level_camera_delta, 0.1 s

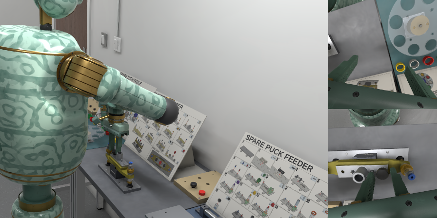R -152 635 1458, 0 100 0, -67 0 74, 33. L -229 594 1699, 0 100 0, -5 0 100, 100. Base. Camera 741, 2 30 96, 100 -7 0

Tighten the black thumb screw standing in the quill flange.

R500500499500441500500 L500500500
